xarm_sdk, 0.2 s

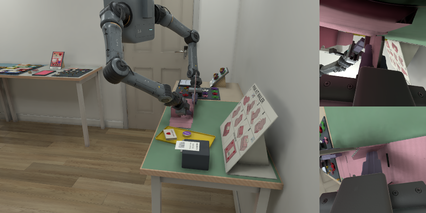R 399 -37 32, 22 74 -64, 21 -68 -71, 0. L 372 146 38, 27 -88 -39, 96 29 -1, 7. Base. Camera 846 -1294 605, -42 83 -37, 89 45 -1
right.set_servo_cartesian([399.4, -37.2, 32.1, -132.2, -17.4, -1.2])
right.set_gripper_position(0)
left.set_servo_cartesian([371.9, 145.7, 38.3, -179.2, 66.8, 107.6])
left.set_gripper_position(61)
base.move(0.0, 0.0, 0.0)

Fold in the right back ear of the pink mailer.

right.set_servo_cartesian([410.1, -22.9, 33.1, -132.1, -17.4, -1.2])
right.set_gripper_position(3)
left.set_servo_cartesian([371.7, 144.7, 37.2, -179.5, 66.9, 107.4])
left.set_gripper_position(0)
